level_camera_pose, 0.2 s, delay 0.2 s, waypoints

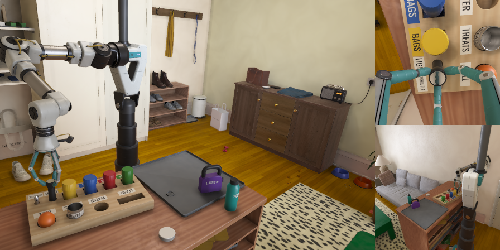R -486 616 910, 0 100 0, -4 0 -100, 28, tips 0 -20 198, 18 10 199, -18 11 199. Base. Camera 738, 3 35 94, 100 -8 0
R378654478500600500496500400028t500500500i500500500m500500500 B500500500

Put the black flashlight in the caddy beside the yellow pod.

R379656478500600500497500400014t500512497i481491493m518492494 B500501500
